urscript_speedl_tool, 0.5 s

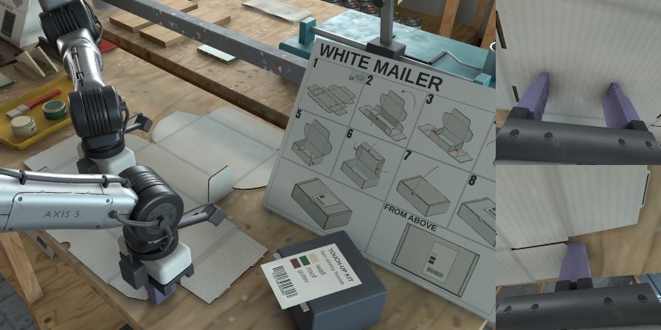R -128 591 456, 0 100 0, 76 0 -65, 0. L -240 589 665, 0 100 0, 76 0 -65, 72. Base. Camera 604, 0 62 79, 100 0 0

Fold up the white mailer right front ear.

speedl(in_tool([0.000, -0.004, -0.014, 0.23, -0.01, 0.00]), a=5) # right
rq_move(254) # right
speedl(in_tool([0.000, 0.000, 0.000, 0.00, 0.00, 0.00]), a=5) # left
rq_move(59) # left
set_base([0.000, 0.000, 0.000])
